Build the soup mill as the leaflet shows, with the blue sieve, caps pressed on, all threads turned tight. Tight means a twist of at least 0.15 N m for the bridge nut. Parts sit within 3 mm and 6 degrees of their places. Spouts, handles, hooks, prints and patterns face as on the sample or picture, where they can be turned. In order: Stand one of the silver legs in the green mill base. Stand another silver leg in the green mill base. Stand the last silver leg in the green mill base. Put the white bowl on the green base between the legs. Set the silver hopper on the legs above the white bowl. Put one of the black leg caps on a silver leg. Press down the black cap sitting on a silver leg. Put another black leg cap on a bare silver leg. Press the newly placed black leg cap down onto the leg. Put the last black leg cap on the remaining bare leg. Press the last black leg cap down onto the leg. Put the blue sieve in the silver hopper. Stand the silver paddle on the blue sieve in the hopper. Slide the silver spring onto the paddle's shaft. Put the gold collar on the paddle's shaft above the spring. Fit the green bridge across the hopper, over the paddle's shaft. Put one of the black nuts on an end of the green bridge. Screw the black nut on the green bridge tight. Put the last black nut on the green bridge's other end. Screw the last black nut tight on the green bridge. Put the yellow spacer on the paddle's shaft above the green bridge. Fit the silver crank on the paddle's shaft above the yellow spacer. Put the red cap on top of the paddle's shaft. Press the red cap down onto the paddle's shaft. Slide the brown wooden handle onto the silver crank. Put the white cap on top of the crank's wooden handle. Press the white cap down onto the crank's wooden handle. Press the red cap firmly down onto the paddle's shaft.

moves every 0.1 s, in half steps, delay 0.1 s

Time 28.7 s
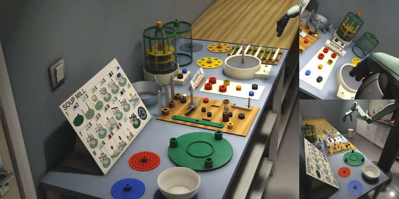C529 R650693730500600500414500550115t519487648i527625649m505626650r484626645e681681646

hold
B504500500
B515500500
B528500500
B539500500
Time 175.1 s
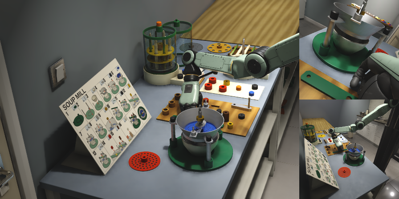C529 R537756665518598488460496409019t522529628i523583631m508552589r486549580e594682644

R500510500t500502500i501495500
R498506501t500503500i501495500
Rt500503500i500495500
Rt499503500i500495500
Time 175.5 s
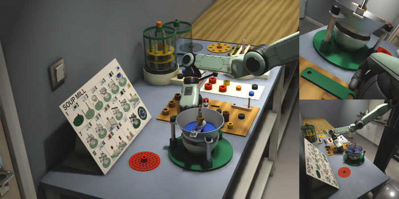C529 R537758665517598488459496409013t523532628i524577631m508552589r486549580e593680645

Rt499503500i500495500
Rt499500500i500499499
R502502499t500503499i501497498m500500498r500500498
Rm500500497r500500496
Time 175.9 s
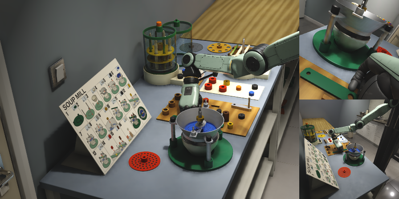C529 R537758665517598488459496409010t522534629i524574631m508552589r486549580e593680645

Rt501504499i501495499m500500496
Rt500503499i501494498m500500496r500500497
R502492499m500500496r500500497
R500480500t500504498i501493497m500500496r500500497
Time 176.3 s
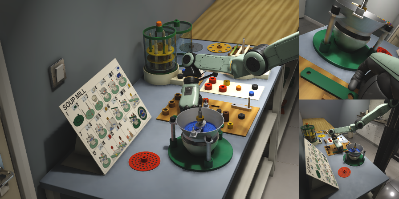C529 R537758665517598488459496409009t523535629i524574631m508553584r486549575e593680644

R497462512499508498500t500505497m500500496r500501497
R494448526498520497500t500506497i501492497m500500497r500501497
R492436537497528495500i501492496m500500497r500501497
R492426540494534495500
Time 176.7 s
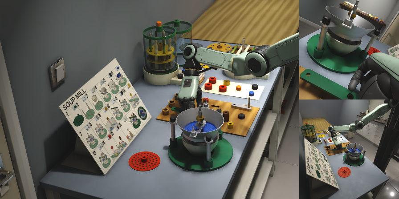C529 R536749669518597485450496413009t523535629i524574631m508553580r486550571e595681645

R490420534494536495500t500507497m500501497r500501497
R490418524495536493500
R489420508497534495500
R489424491498534497500
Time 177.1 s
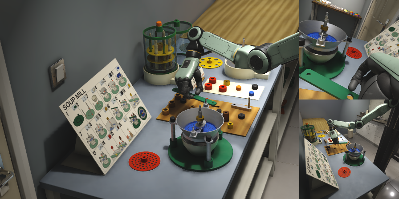C529 R534731675517596477428496430010t523535629i524574631m508554577r486551568e598681648

R493432476498534497500
R493440463498532497500
R493448453498530497500
R495456445498530497500
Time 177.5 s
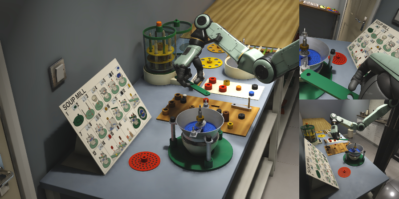C529 R531716669512595472413497451010t523535629i524574631m508554577r486551568e602688644

R496460436498532497500
R499466430499532498500
R500472424500534500500
R501476418502536499500
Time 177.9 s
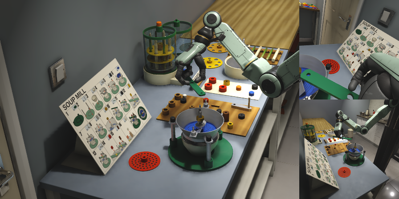C529 R530708655506595470403498474010t523535629i524574631m508554577r486551568e606698634

R503480414502536499500
R505484410502534499500
R505490408503534498500
R508496408504536499500
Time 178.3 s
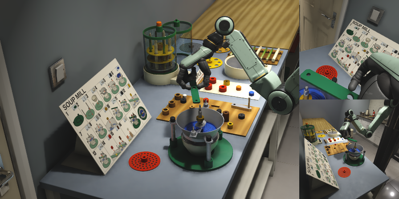C529 R531703635498596472400499502010t523535629i524574631m508554577r486551568e611708619

R512500410504534499500
R513504425504528499500
R512508445503522500500
R509508471500512500500
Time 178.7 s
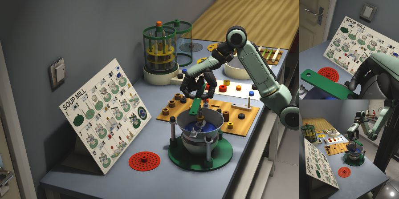C529 R533704617492597477404498526010t523535629i524574631m508554577r486551568e618714604

R504504492
hold
hold
R502504499
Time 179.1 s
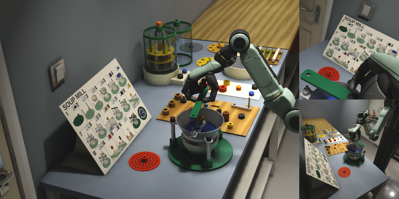C529 R534705615491597477404498530010t523535629i524574631m508554577r486551568e620716601

R502510499498502501500
R502514499
R500512500498500501500
R500514500
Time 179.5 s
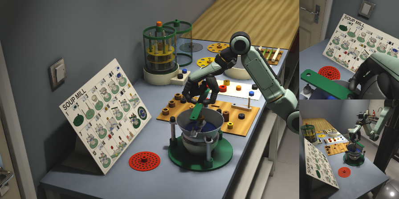C529 R534707615491597476405498530010t523535629i524574631m508554577r486551568e622716600

R500516500
R500520500
R500522500
R500518500
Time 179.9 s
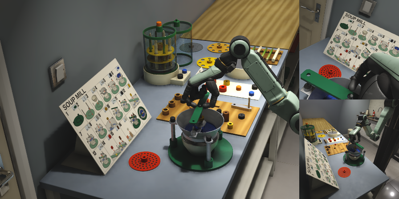C529 R534711615491597476405498530010t523535629i524574631m508554577r486551568e625717599

R500514500
R501508502
R500504503
hold
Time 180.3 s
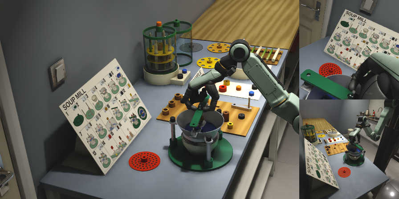C529 R534714615491597476405498530010t523535629i524574631m508554577r486551568e627718598

R500500500
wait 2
R500504500
R500508500
R500508500
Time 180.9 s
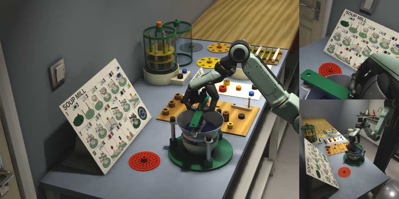C529 R534715615490597476405498530010t523535629i524574631m508554577r486551568e628718598

R500506500
R502504499
hold
hold
